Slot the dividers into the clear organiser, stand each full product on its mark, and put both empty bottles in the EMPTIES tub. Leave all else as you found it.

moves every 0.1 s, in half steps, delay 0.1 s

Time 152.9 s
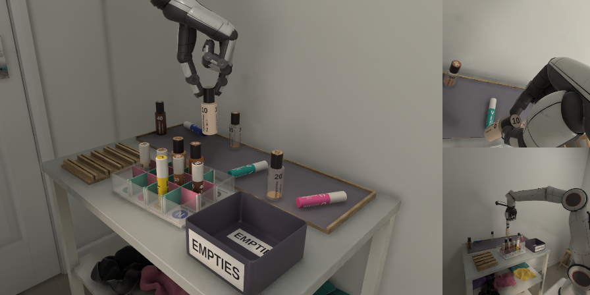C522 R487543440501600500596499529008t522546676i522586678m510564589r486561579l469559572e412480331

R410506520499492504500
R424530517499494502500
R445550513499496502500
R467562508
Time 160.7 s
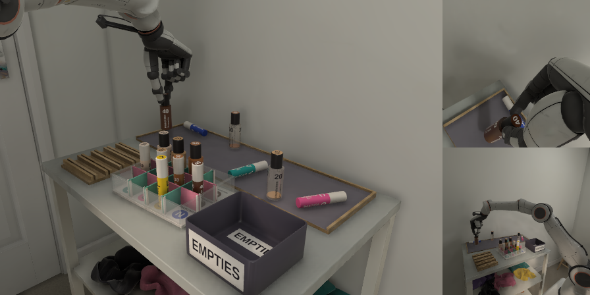C522 R461562496500600501533499594008t521546676i522587678m510564589r486561580l469559572e421494361

R543468409498486499500
R544468408497484501500
R544466408497484501500
R542466407497486501500
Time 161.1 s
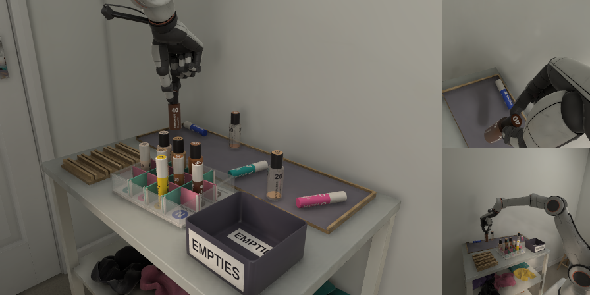C522 R470556476500600502522498598008t521546676i522587678m510564589r486561580l469559572e422486347

R542466407497486501500
R544468408497484501500
R544468408497484501500
R542468407497486501500
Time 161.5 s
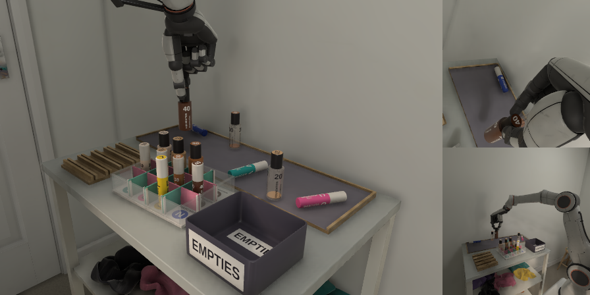C522 R480548453501600502509498600008t521546676i522587678m510564589r486561580l469559572e421482335

R541468409497486501500
R544470408496484500500t502511497
R543476409496484500500
R541496415497486501500
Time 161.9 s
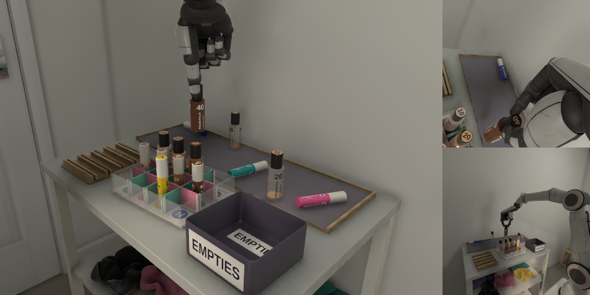C522 R489542434501600502498498600008t522546676i522587678m510564589r486561580l469559572e420480327

R535518424497488501500
R528544442495490502500
R517558464497494501500
R509564478497496501500
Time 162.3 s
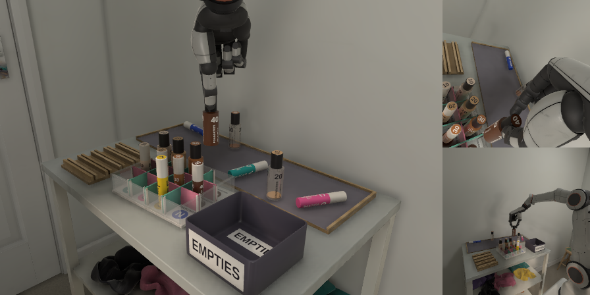C522 R494548422500600502491498600008t522546676i522587678m510564589r486561580l469559572e421480324

R504556489
R501540496
R501524498
R499508497
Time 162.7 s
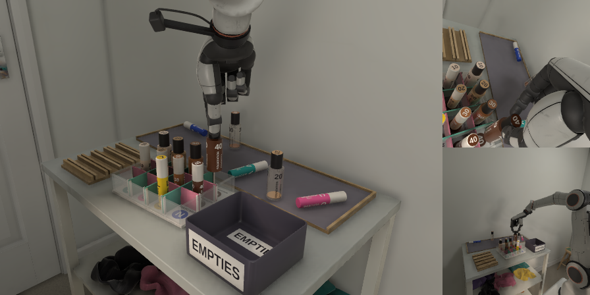C522 R495559420499600501490499600008t522546676i522587678m510564589r486561580l469559572e422480325

hold
hold
hold
R498506499
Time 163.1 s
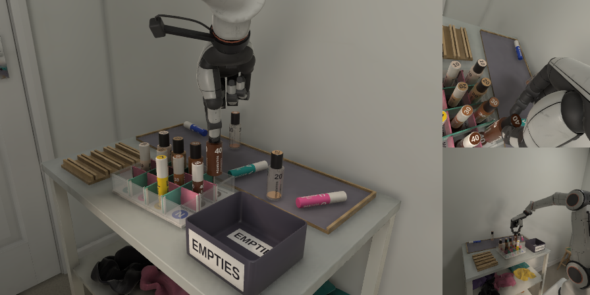C522 R495560420500600501490499600008t522546676i522587678m510564589r486561580l469559572e422480325

R498514499
R498530499499500497500
R498542499
R497542501499498497500
